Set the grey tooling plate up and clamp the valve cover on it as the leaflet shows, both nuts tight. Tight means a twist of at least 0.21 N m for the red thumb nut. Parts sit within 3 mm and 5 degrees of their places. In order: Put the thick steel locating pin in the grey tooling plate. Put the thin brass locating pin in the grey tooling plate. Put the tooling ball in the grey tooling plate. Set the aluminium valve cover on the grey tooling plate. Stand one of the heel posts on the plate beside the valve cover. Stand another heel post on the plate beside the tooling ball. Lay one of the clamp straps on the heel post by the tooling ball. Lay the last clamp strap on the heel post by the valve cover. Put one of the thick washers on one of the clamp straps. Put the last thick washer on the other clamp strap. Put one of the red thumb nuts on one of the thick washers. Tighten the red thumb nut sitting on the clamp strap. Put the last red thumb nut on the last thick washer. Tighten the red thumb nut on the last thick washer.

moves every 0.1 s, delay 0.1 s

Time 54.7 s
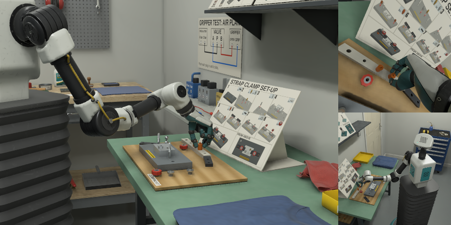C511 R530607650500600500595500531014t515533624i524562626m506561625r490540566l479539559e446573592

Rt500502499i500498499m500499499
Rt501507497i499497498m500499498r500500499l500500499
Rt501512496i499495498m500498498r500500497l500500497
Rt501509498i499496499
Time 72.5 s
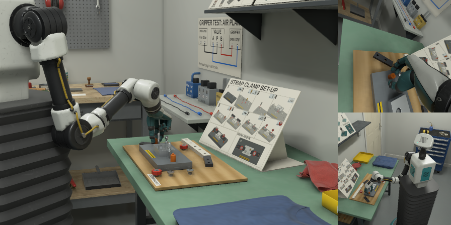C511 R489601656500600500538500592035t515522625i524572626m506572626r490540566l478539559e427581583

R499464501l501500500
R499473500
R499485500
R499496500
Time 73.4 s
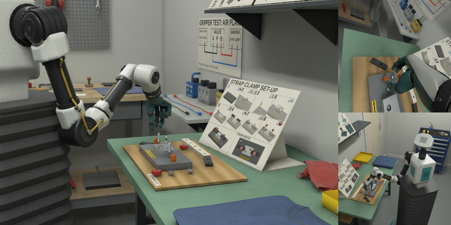C511 R488591656499600500538501592039t515520624i524574626m506573626r490540566l479539559e428579585

B471519500
B474518500
B483511500
hold
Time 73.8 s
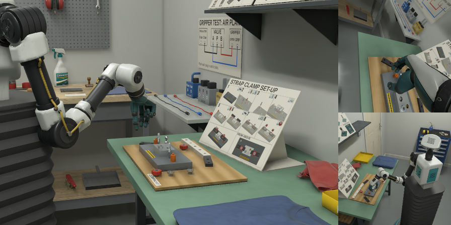C511 R473590651501600500538500593039t515520624i524574626m506573626r490540566l479539559e417580582

hold
hold
hold
hold
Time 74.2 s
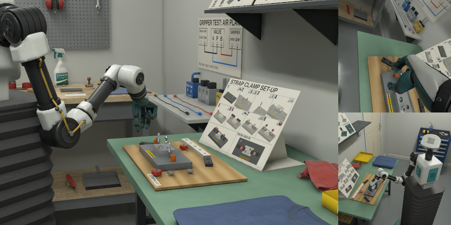C511 R476591651499600500538500593039t515520624i524574626m506573626r490540566l479539559e417579581

hold
hold
hold
hold
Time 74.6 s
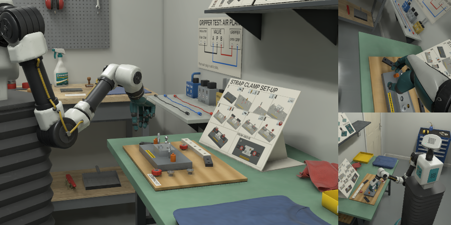C511 R474590651500600500538500593039t515520624i524574626m506573626r490540566l479539559e416579581

R504505511500499500500
R507510523500497500500
R511515534500496500500
R514518540500495500500
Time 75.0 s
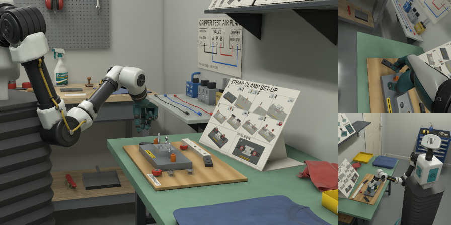C511 R478595659500600500535500594039t515520624i524574626m506573626r490540566l479539559e418578588

R515521541500495500500
R514521537500496500500
R509520525501497499500
R504518513
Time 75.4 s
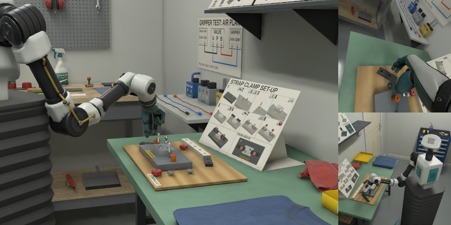C511 R484604674499600499529501596039t515520624i524574626m506573626r490540566l479539559e422573599

R500512504
R499505500
R498501499
hold
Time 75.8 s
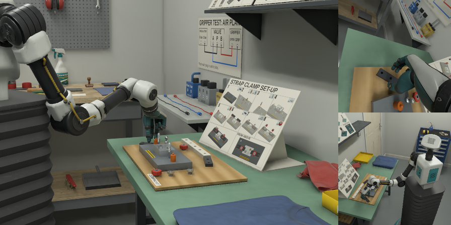C511 R484607674500600500529500596039t515520624i524574626m506573626r490540566l479539559e422573598

hold
R499499500
hold
hold
hold
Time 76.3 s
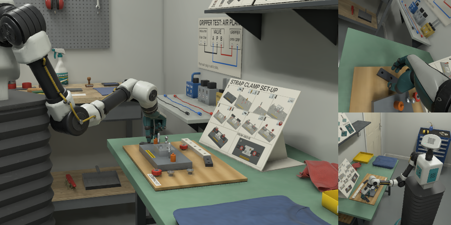C511 R484608675500600500529500596039t515520624i524574626m506573626r490540566l479539559e422573598

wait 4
R497507499t500503500i500498500m500498500
R497514499t500508499i499495499m500496499r500500499l500500499
R497512499t500506500i500494500m500494500r500500501l500500501
R498503500t500505500i500495500m500495500
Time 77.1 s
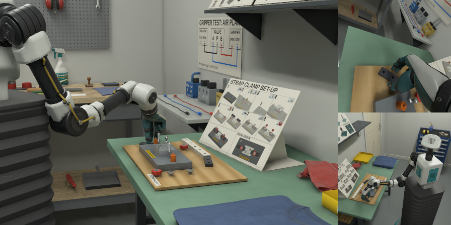C511 R484611674500600500529500596034t515523624i524572625m506571625r490540566l479539559e421574598

Rt500503500i500496500m500495500r500500501l500500501
Rt500504500i500494500m500495500
Rt500504500i500499500m500499500
Rt500504499i500498499m500498499r500500499l500500499
Rt501510497i499495498m500495497r500500497l500500498
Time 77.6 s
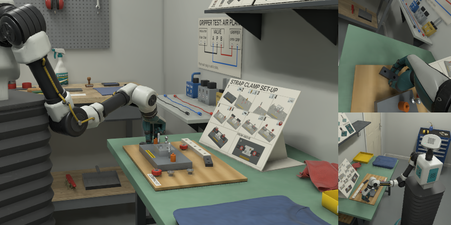C511 R483612674500600500529500596024t515528624i524566625m506566626r490540566l479539560e421574598

Rt502516495i499491498m500491497l501500497
Ri499492498m500491497r500500497
Rt501516495i499491498r500500497l501501497
Rr500500497
Rr500500497l500500498
Rr500500497l500500498
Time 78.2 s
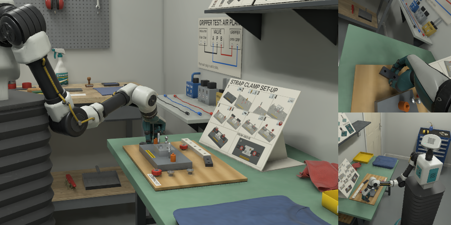C511 R483612674500600500529500596022t515529624i524565625m506565625r490540561l479540555e421574598

hold
Rr500501497l500501498
R499491500
R499479500
R500466499500502500500r499501499l500501498
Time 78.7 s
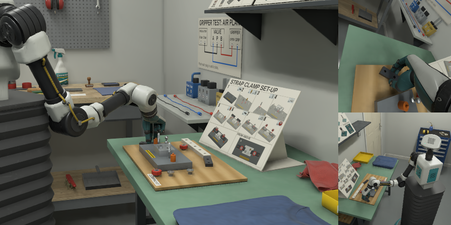C511 R484609674500600500529500596022t515529624i524565626m506565625r490541558l479540553e421574598

R500458496499505500500
R502459488500513500500
R506467477500525500500t502516495r500501499
R509475467499535500500
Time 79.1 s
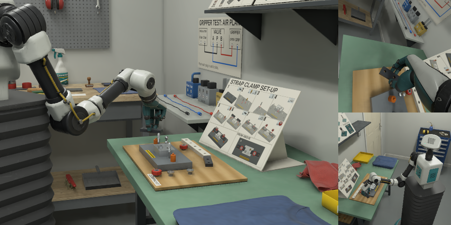C511 R485596671500600500541500591022t515529624i524565626m506565625r490542557l478541551e421573599

R510480464499539500500
R510482464500540500500
R510484464500539500500
R509491470499533499500
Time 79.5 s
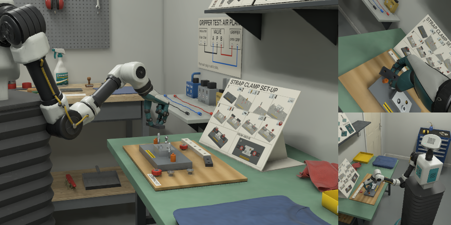C511 R490587655499600501586500551021t515529624i524565626m506565625r490542556l478541551e416576596

R506503479499523499500
R502509489499513500500
R500507496
R499502500
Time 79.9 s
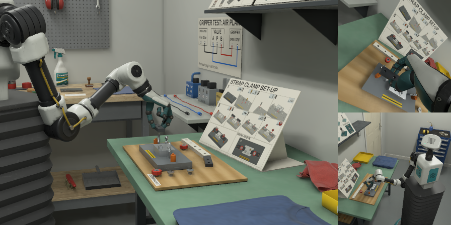C511 R492589649500600500595500531021t515529624i524565626m506565625r490542556l478541551e415577594

R498500500
R498499500
hold
R499498500
hold
